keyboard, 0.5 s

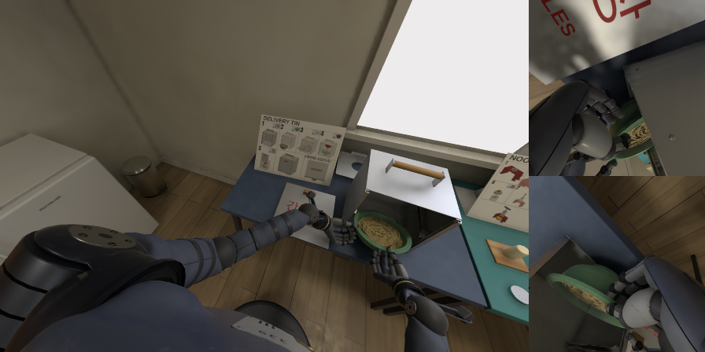R 427 630 208, 22 7 97, 2 100 -8, 0, tips 15 38 124, 24 53 125, 4 53 126, -12 50 120, -27 51 109. L 342 646 302, 100 2 -5, 2 -100 7, 23, tips 15 -28 124, 22 -66 125, 4 -65 125, -13 -65 121, -27 -67 109. Base. Head 25 48. Camera 734, 0 75 67, 100 0 0

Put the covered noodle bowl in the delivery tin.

R> d17 f6 w36 k3 l2 L> a52 r38 s28
